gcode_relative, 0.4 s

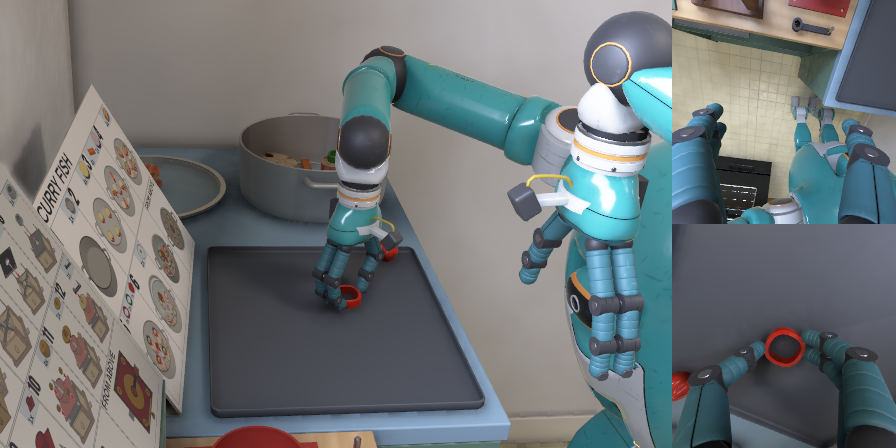R 437 -190 25, -1 -1 -100, 86 52 -1, 40, tips 0 -29 145, 12 27 147, -12 29 147. L 376 244 264, 0 0 -100, 0 -100 0, 126, tips 0 75 145, 12 -74 147, -12 -74 147. Base. Camera 776 783 651, -27 -85 -45, -96 26 8

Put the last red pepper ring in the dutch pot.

T1 G91 G1 X1.4 Y-31.4 Z73.1 A0.0 B0.0 C0.0 S25.2
